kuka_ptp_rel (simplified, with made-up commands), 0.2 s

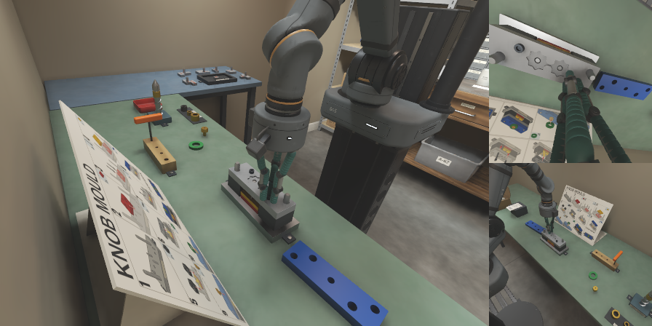R joints -32 28 29 117 -11 41 108, 518 109 906, -2 0 -100, -91 42 1, 11. Torso joints 761. Base. Camera 833 408 1266, -52 -66 -55, -81 58 7

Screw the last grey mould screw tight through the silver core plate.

PTP_REL {A1 -2.94, A2 4.15, A3 0.54, A4 -1.14, A5 -0.21, A6 0.70, A7 20.38}
GRIP(0.0)
